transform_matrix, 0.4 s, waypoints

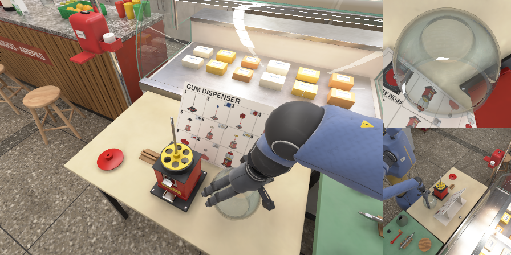R 615 -311 140, 18 10 -98, -51 86 0, 152, tips 0 -102 170, 15 102 170, -15 104 169. Base. Camera 328 -245 709, 65 18 -74, 24 -97 -2
matrix: -0.844 -0.506 0.178 0.615 -0.495 0.862 0.104 -0.311 -0.206 -0.001 -0.979 0.140; gripper: 0.152; thumb: 0.000 -0.102 0.170; index: 0.015 0.102 0.170; middle: -0.015 0.104 0.169
base: 0.000 0.000 0.000

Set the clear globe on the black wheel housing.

matrix: -0.842 -0.507 0.183 0.619 -0.496 0.862 0.106 -0.308 -0.212 -0.002 -0.977 0.111; thumb: 0.000 -0.103 0.170; index: 0.015 0.102 0.171; middle: -0.015 0.104 0.171
